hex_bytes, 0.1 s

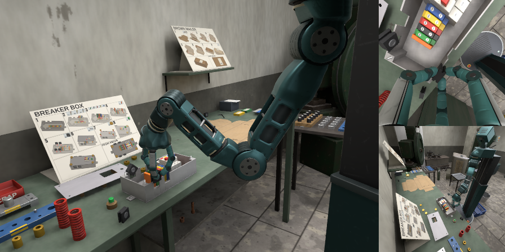R -120 348 724, -3 100 4, 82 5 -58, 17, tips 0 -18 152, 15 9 151, -13 7 151. Base. Camera 433, -1 27 96, 100 6 0

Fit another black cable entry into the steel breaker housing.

80280380F800800800FD2800800800800800800800800800800800800
